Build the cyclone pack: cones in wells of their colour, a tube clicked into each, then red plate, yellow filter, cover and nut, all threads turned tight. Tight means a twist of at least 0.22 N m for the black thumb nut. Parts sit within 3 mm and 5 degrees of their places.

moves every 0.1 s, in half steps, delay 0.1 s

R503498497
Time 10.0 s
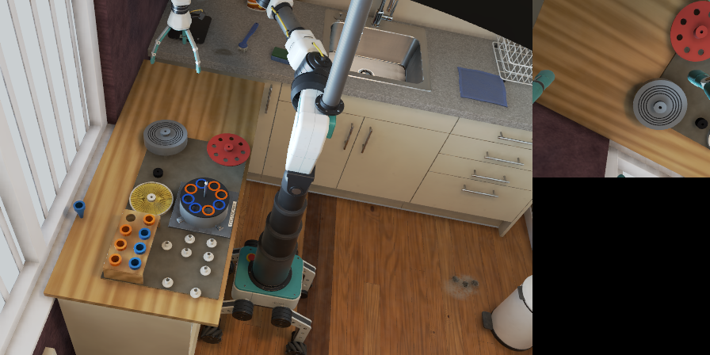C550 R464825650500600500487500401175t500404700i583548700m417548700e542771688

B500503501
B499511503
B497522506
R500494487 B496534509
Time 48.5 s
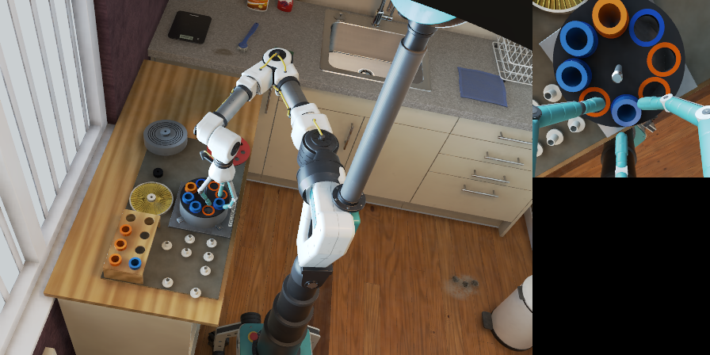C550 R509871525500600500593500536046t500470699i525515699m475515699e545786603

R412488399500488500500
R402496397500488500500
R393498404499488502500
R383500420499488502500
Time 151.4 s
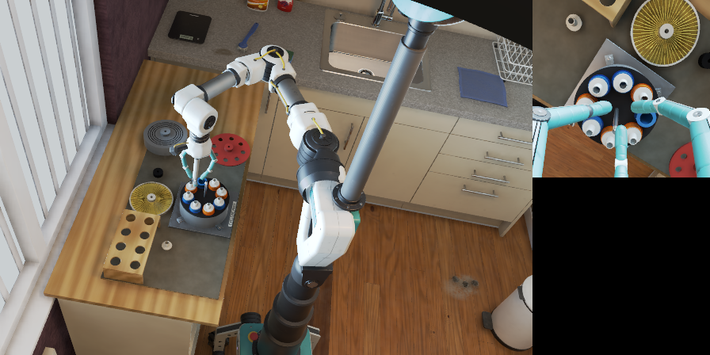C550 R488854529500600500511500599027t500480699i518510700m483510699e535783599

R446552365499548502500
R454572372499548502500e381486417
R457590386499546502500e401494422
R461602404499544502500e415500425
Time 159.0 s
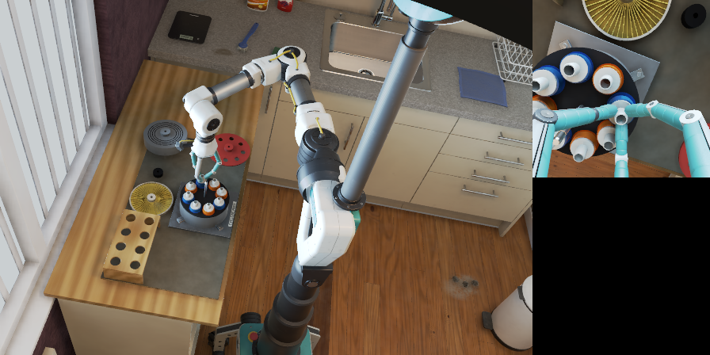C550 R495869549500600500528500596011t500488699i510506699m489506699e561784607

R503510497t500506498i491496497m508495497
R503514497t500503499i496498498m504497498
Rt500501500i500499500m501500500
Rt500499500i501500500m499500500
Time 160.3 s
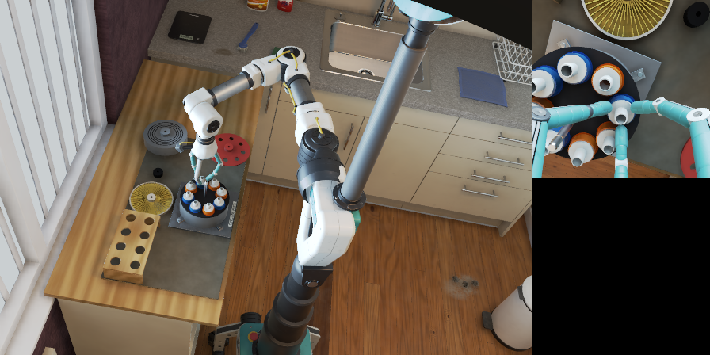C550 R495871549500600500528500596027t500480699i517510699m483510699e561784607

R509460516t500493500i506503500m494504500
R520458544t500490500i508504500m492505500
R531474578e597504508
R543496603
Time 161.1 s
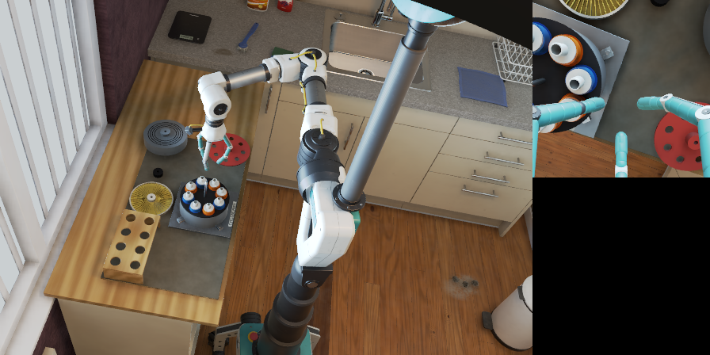C550 R503869570500600499528500596046t500470699i525515699m475515699e584784608

R551548626
R551548626
R551550621
R547546614
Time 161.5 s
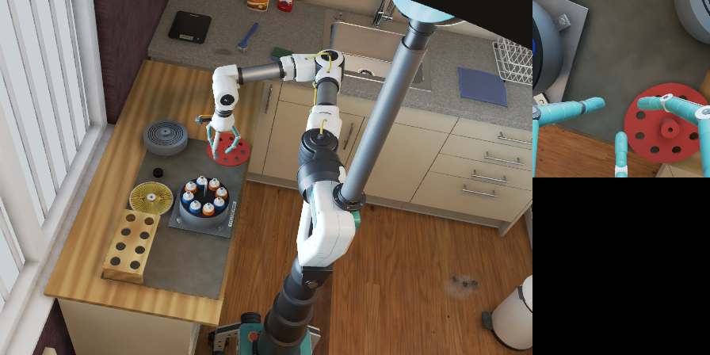C550 R510876589500600499528501596046t500470699i525515699m475515699e596783606

R541542601
R536538586
R530530569
R522522551
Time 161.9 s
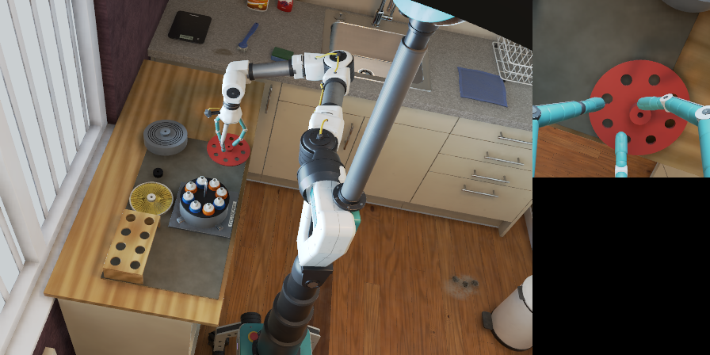C550 R517883605500600499528500596046t500470699i525515699m475515699e602781605

R513514533
hold
hold
Re515544495
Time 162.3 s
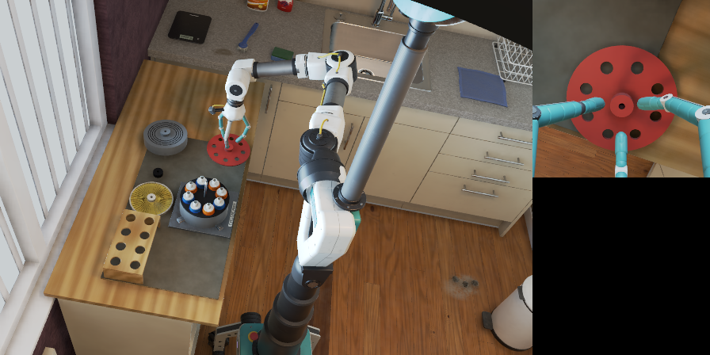C550 R519886610500600500528500596046t500470699i525515699m475515699e602781605

hold
hold
R500512496
R500528494
R498538493
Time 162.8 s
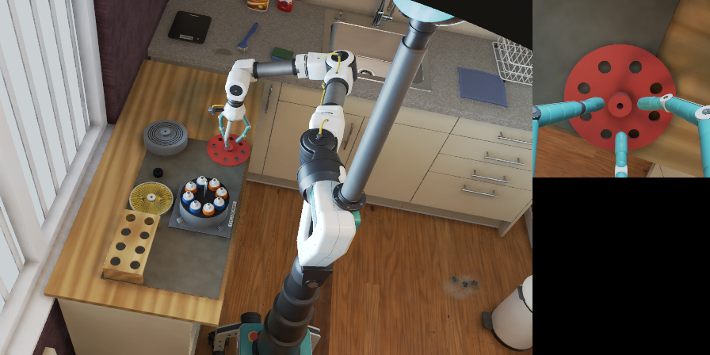C550 R519887610500600500528500596046t500470699i525515699m475515699e602781605

R500540496
R500534496
R501526496
R501516496
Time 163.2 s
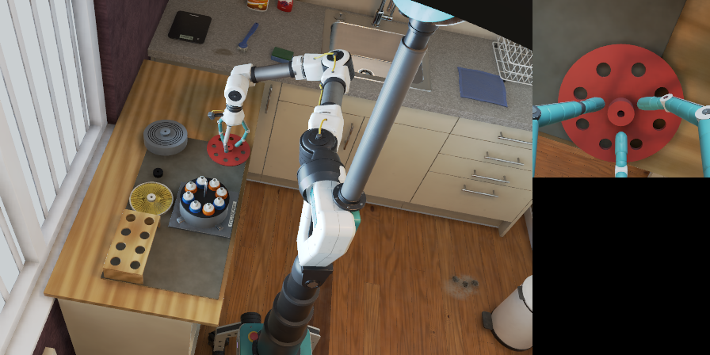C550 R519893610500600500528500596046t500470699i525515699m475515699e599781606

hold
hold
R501498498t500502500i498499500m502499500
Rt500507500i496498500m504498500
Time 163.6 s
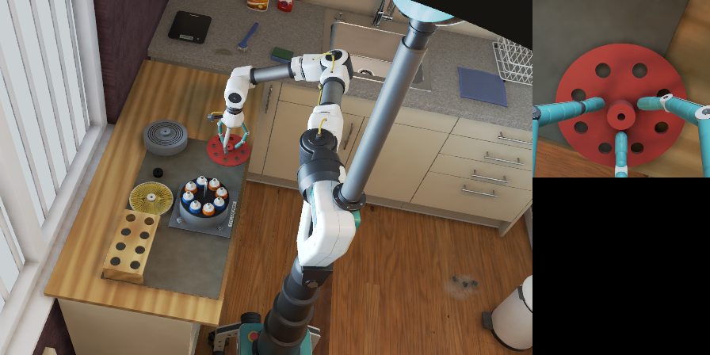C550 R518894610500600500528500596045t500471699i525515699m475514699e599781606

Rt500510500
Rt500504500i496498500m504498500
Rt500503500i496498500m503498500
Rt500499500i496498500m503498500
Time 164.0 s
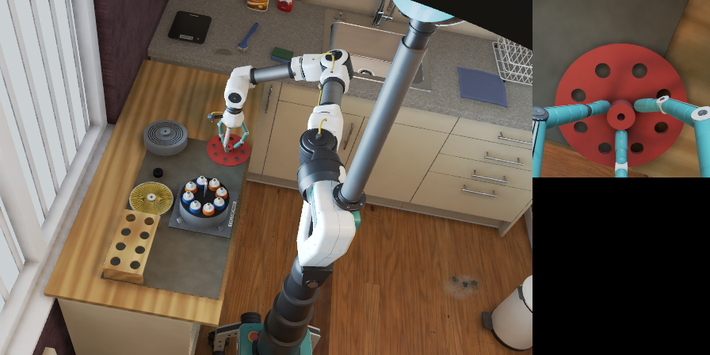C550 R518894610500600500528500596033t500478699i520512699m480512699e599781606

Rt500503499i496498499m504498499
Rt500515496i483490494m518490494
Rt500519494i478487491m522487491
Rt500520493i475485489m525485489
R500494496m524485490
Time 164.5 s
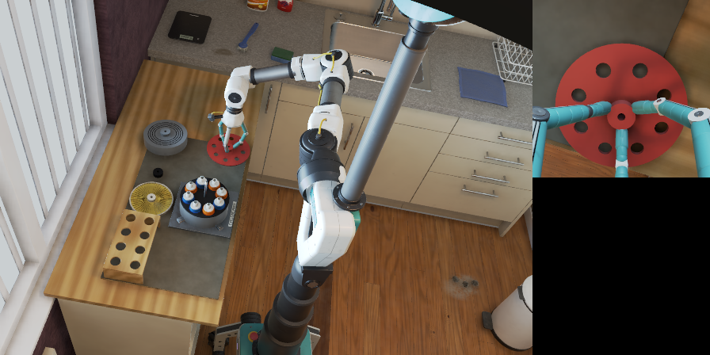C550 R518894610500600500528500596027t500481698i517511699m483511699e599781606

R499478491t500517494i478486491m522486491
R497458480500502500500i479486491m521486491
R492430459500506500500t500516495i480486492e518500496
R487408438500512500500m520486492
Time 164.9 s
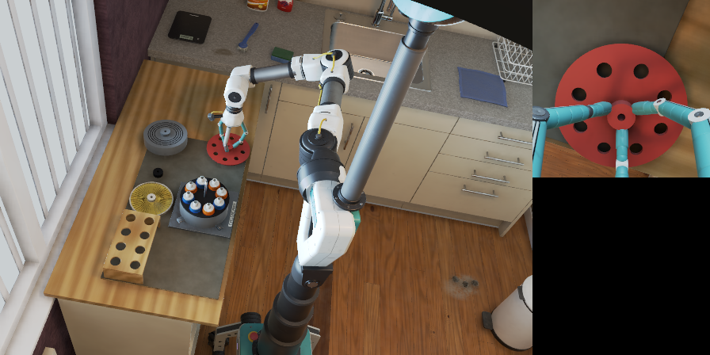C550 R518891609500600500529500596026t500481698i516511698m483511698e600781606

R481390418500516500500t500519494i477484490m524484490
R479382407500516500500t500522492i473483488m527482488
R476380397500518500500t500524491i470481486m530481486
R476382393500518500500i471481486e479506505
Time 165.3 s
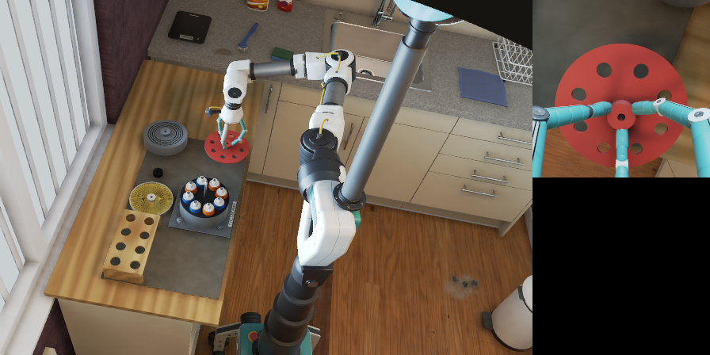C550 R515876597500600500536500593026t500481698i516511698m483511698e601780605

R474388386500518500500
R473396379500518500500
R471410372500518500500
R470424363501518498500
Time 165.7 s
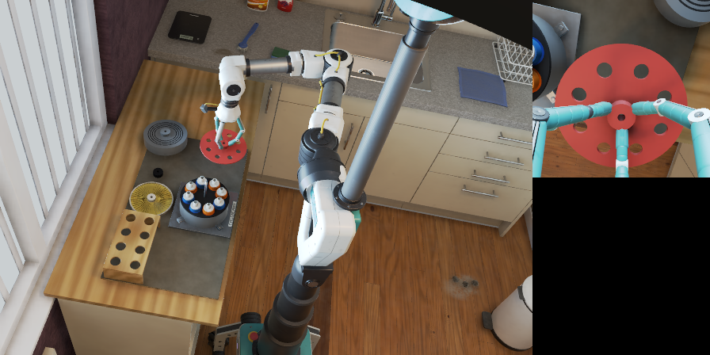C550 R511860580499600500545500590026t500481698i516511698m483511698e595781607

R466440355498518499500
R466454351498518499500
R465470353498518499500
R468484356500518500500
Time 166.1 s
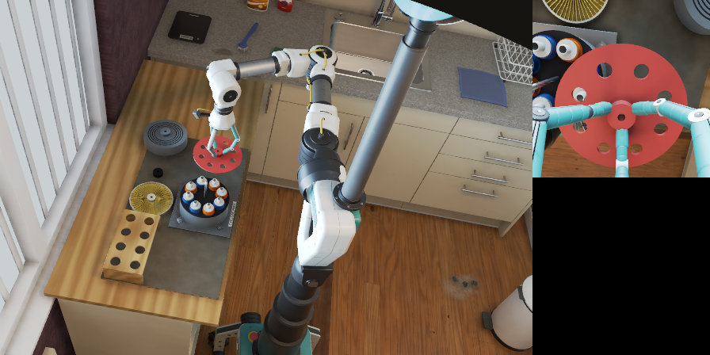C550 R506851559500600500553500585026t500481698i516511698m483511698e576782608

R471494372500516500500
R477500391500512500500
R484500417
R491500439
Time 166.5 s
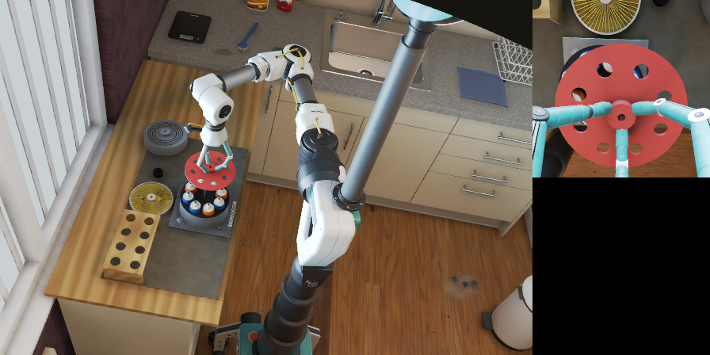C550 R501850541500600501559500581026t500481698i516511698m483511698e557783606

R497500463
Ri471479486m530480486
R502498490
hold
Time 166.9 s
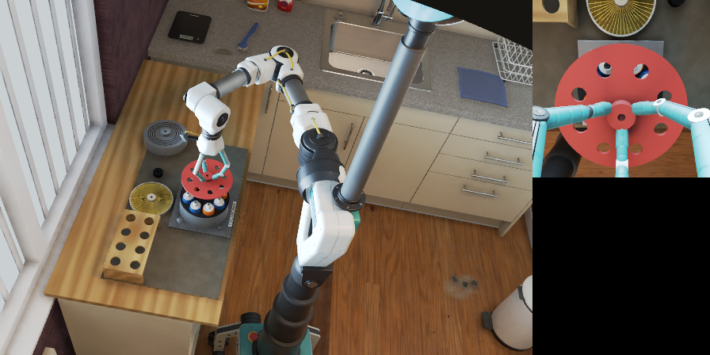C550 R500850535500600500560500580026t500481698i516511698m483511698e552784605

hold
R501496496500502500500
hold
hold
hold
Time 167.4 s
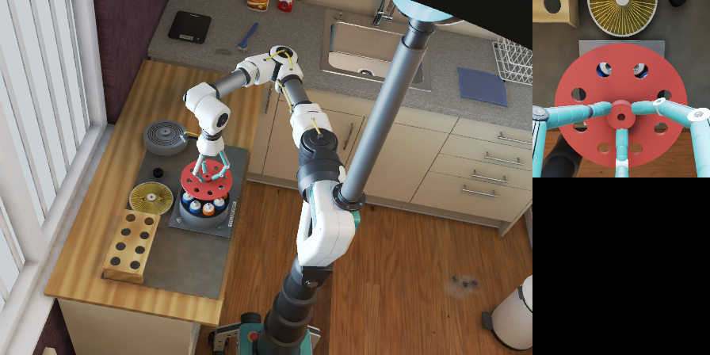C550 R500850535500600500560500580026t500481698i516510698m484511698e552784605

R503506499500496500500
R502516501500494500500
R502522501
R502522501
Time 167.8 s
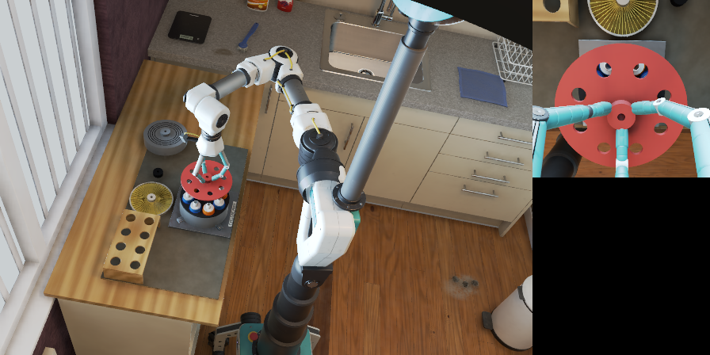C550 R499852535500600500559500581026t500481698i516510698m484511698e552784605

R503522499
R501522498
R501518496
hold
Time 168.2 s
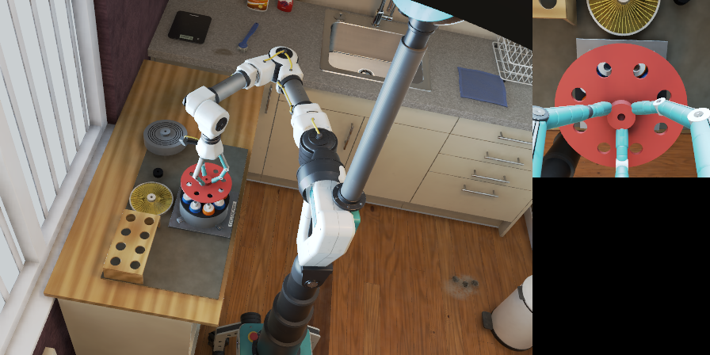C550 R499856535500600500558500581026t500481698i516510698m484511698e553785605

hold
Ri471480486m529480486
hold
hold
R503512497
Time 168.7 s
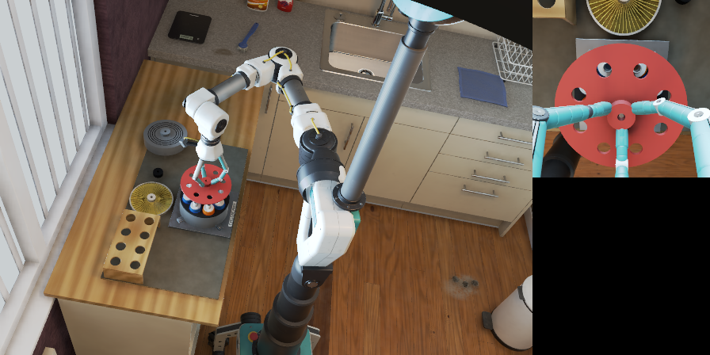C550 R499857535500600500558500581026t500481698i516510698m483511698e553785605

R503528497
R503546497
R503556497
R501554498
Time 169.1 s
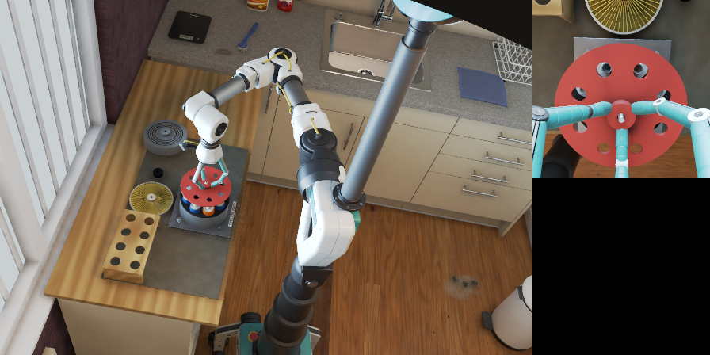C550 R499862535500600500558500581026t500481698i516510698m483511698e552786605

R501550498
R503538499
R503528497
hold
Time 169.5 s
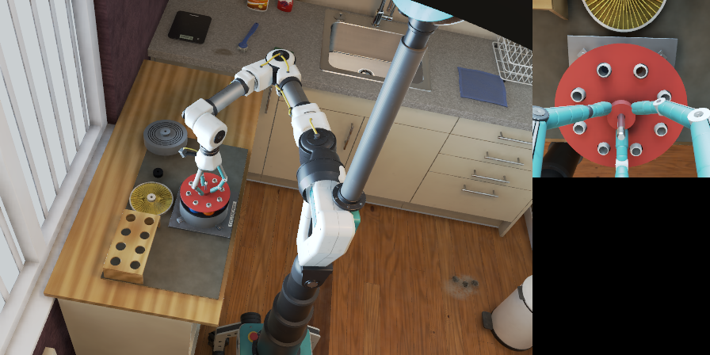C550 R499869535500600500558500581026t500481698i516510698m483511698e552787605

hold
hold
Rm529479486
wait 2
Rt500512496i485489494m515489494
Rt500501500i500500501m500500501
Rt500499500i501500500m499501500
Rt500499500i501501500m499501500
Rt500498499i501501499m499501499
Rt500498500i502501500m498501500
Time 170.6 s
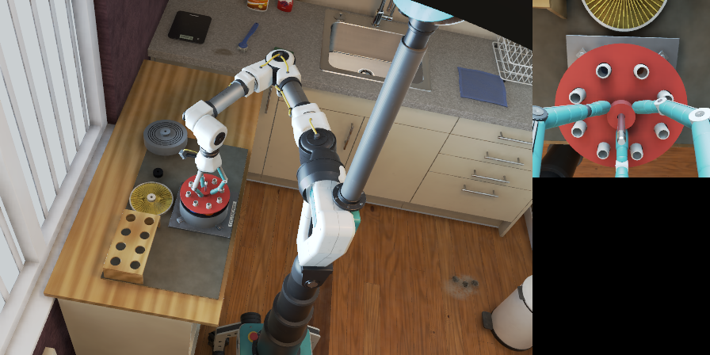C550 R499870535500600500558500581031t500478698i518512699m481512699e552788605

Rt500494500i506503500m494503500
Rt500494502
Ri505502501m496502501
Rt500498501m498500501
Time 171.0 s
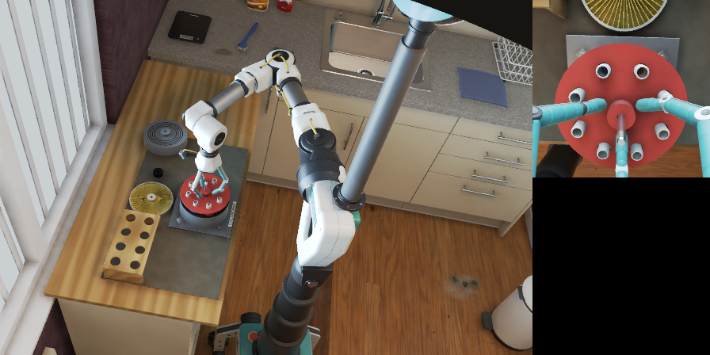C550 R499870535500600500558500581045t500471700i525515699m475515699e552788605

R503488499
R503470499
R503440499
R501408496
R489396507t500503499i497498499m504498499
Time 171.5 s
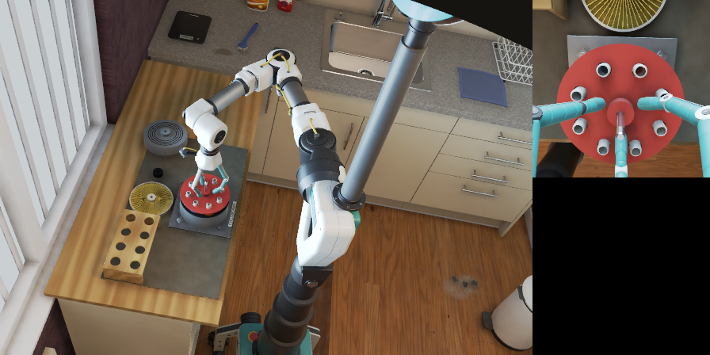C550 R499866535500600500559500581046t500471700i525515700m474515700e553786605

R468404524t500509498i489493497m511494497
R437440536t500503499i496497499m504498499
R410488535t500498501i502501501m498501501
R390530521e442508483
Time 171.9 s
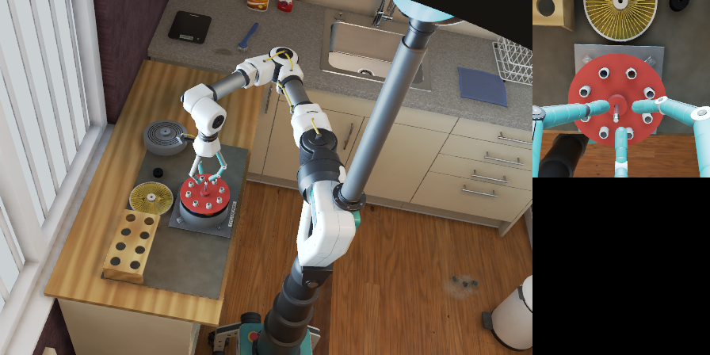C550 R494853539500600500558500581031t500476698i519511698m481511698e551785605

R380560500e421516473
R380578489e416518469
R385590487501502503500
R391596494
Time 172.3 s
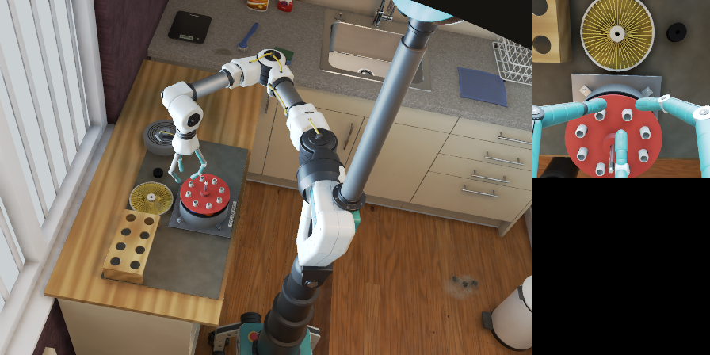C550 R476862540501600500558500581041t500473699i523513699m477513699e538788600

R399598501
R411592503
R423580506
R439564503
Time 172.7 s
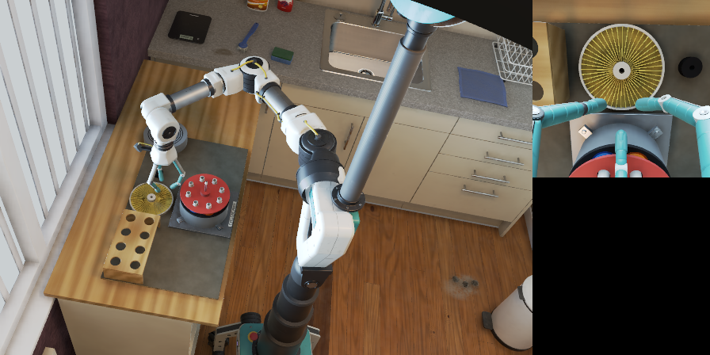C550 R461876540501600500559500581041t500473699i523513699m477513699e528793595

R456546503
R472530500
hold
hold
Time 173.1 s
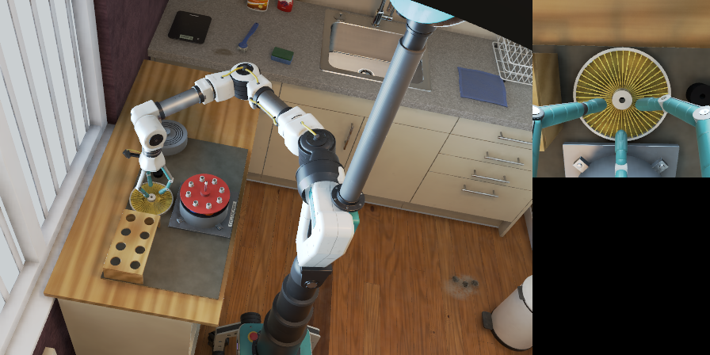C550 R453884541500600500559500581041t500473699i523513699m477513699e524795592

R501500498
hold
hold
R500512500
R500528500
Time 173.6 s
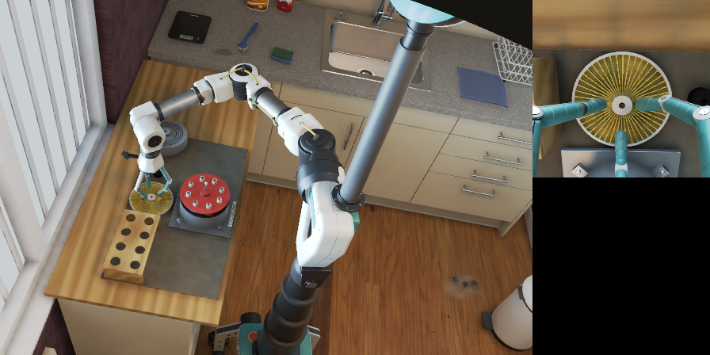C550 R453885541500600500559500581041t500473699i523513699m477513699e524795592

R500540500
R500540500
R503534499
R503526499
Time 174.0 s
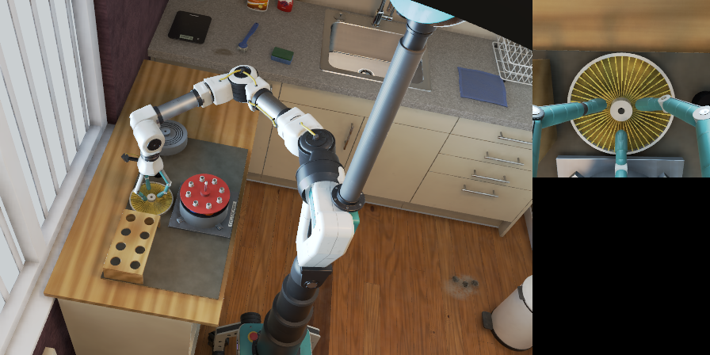C550 R453890541500600500559500581041t500473699i523513699m477513699e523798591

hold
R503508499
hold
Rt500503500i498499500m502499500
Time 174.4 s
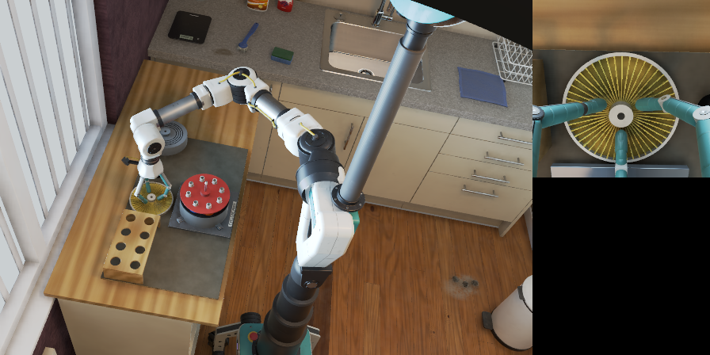C550 R453893541500600500559500581041t500473699i523513699m477513699e523798591

Rt500505500i496498500m504498500
Rt500505500
Rt500505500i496498500m504498500
Rt500505500i496498500m504497500
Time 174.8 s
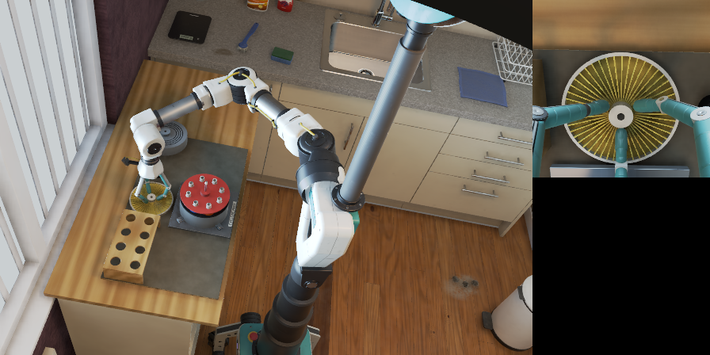C550 R453893541500600500559500581032t500478699i520511699m481511699e523798591

Rt500501500i499499500m501499500
Rt500509497i489493496m512493496
Rt500518493i478487491m524486490
R503494497t500519493i477487490m524486490
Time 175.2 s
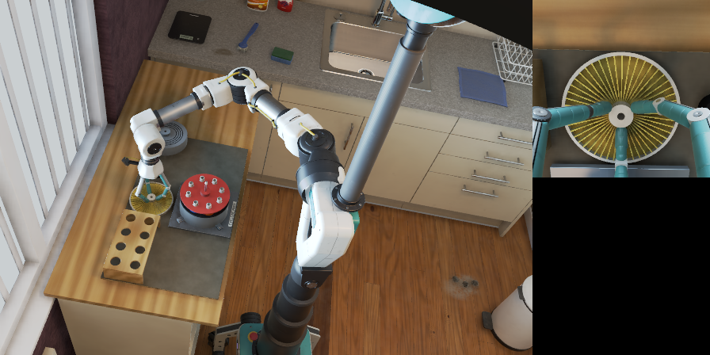C550 R453893541500600500559500581024t500482699i516509699m484510699e523798591

R503478497t500517494i479488491m521487491
R503456497t500516495
R505422498i480487492m521486491
R510396497m521485491
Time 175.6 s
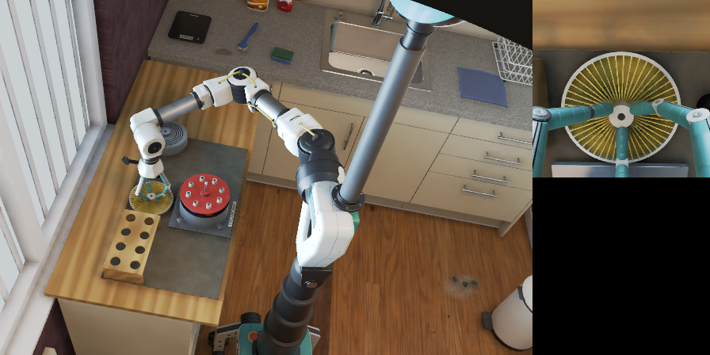C550 R453890541500600500559500581023t500483698i515509698m485510699e524797592

R517372496e517452517
R526360495
R541356492t500519493i477485490m524484489
R557360489t500521492i474483488m527482487
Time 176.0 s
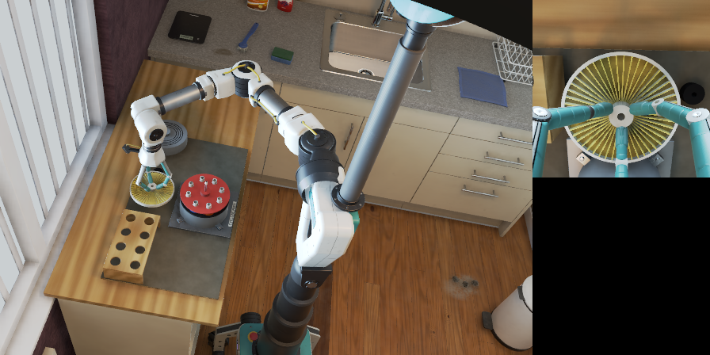C550 R455872541499600500559501581023t500483698i515509698m484510699e527790594

R581376488t500524491i471481486m530481485
R604396485m530480485
R624422482t500525491i470480486m531480485
R635442480
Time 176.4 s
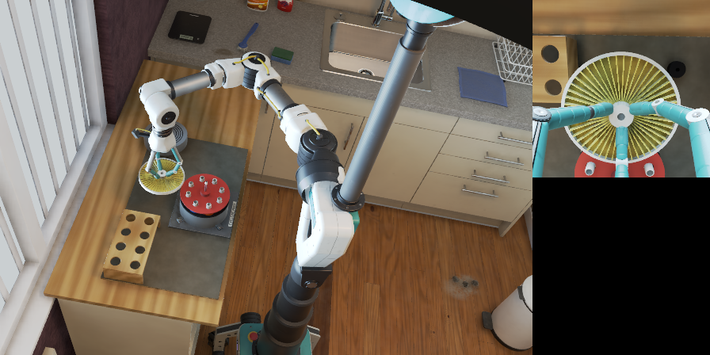C550 R466854539499600500559501581022t500483698i515509698m485510698e535785599

R640464480t500524491
R634480479i471481486m530480485
R620492481t500523491i472481486
R602498485
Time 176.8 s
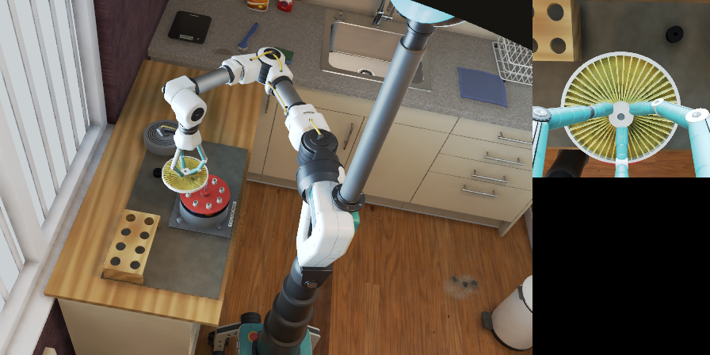C550 R486849537499600500559501581022t500483698i514509698m485510698e546784603

R578500486t500520493i476483489m525482488
R557502489t500516495i481486492m521485491
Rt500517494i480485491
R518500496m522485490
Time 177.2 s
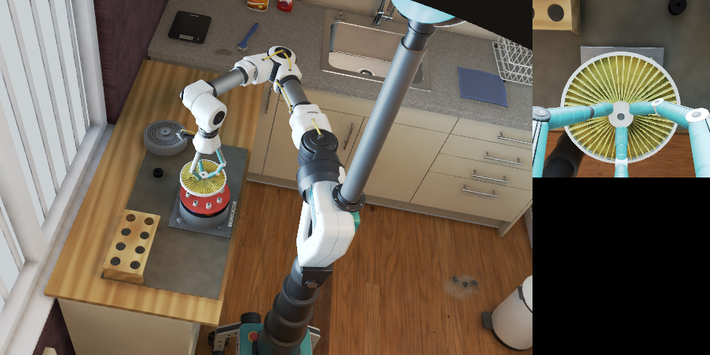C550 R498849535499600500559500581022t500482698i515509698m485509699e552784605

Rt500518494
Rt500519494i479485491m523484490
Ri478485490
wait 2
R503506499
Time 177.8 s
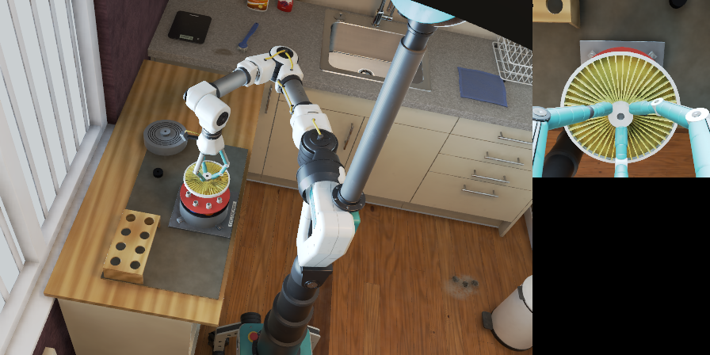C550 R500849535500600500559500581022t500482698i515509698m485509698e552784605

R503514499
R503522499
R501522498
R501524496i479485491m522484490
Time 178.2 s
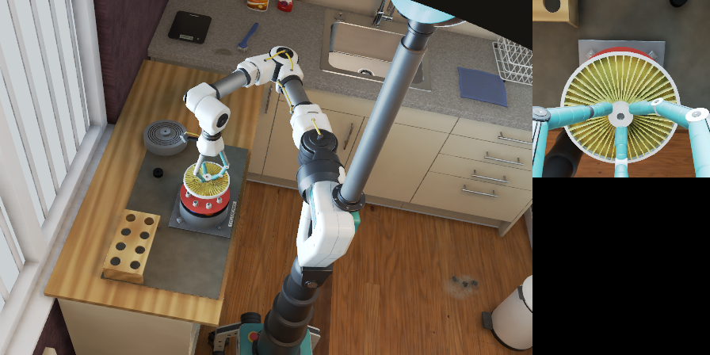C550 R499852535500600500559500581022t500482698i515509698m485509698e553784605

R501524496
R503518497
hold
hold
